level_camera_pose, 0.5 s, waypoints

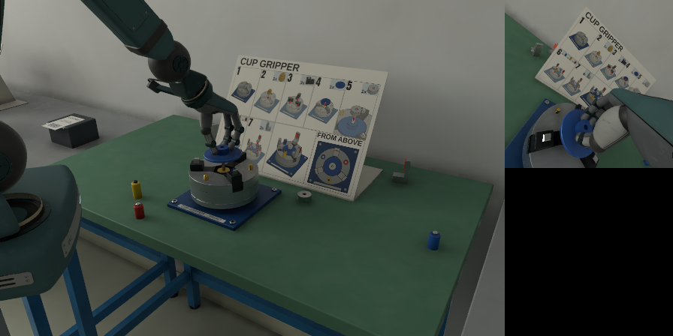R -78 369 879, 1 100 1, 74 -1 67, 21, tips 15 29 124, 24 64 125, 5 65 125. Base. Camera 505, -1 43 90, 100 3 0
R481592470501600501574499567021t500500500i500500500m500500500 B500500500

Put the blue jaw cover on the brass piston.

R481595470501600501574499567006t502525491i498486495m500488495
